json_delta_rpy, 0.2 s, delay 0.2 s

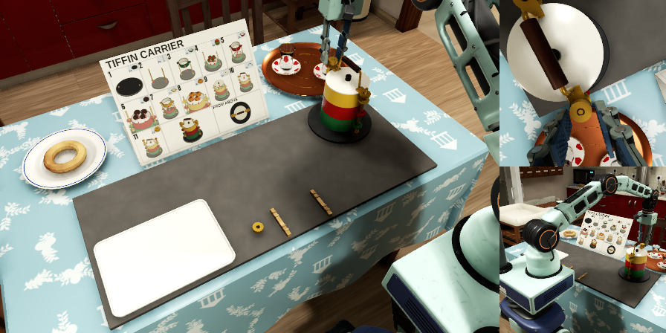R 682 -153 206, 0 0 -100, 18 98 0, 33. Base. Camera -47 483 829, 58 -29 -76, -47 -88 -2

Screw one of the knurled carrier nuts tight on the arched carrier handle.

{"arm": {"position": {"x": -1.7, "y": 2.4, "z": 0.0}, "rotation": {"roll": -0.2, "pitch": -0.4, "yaw": 24.9}}}
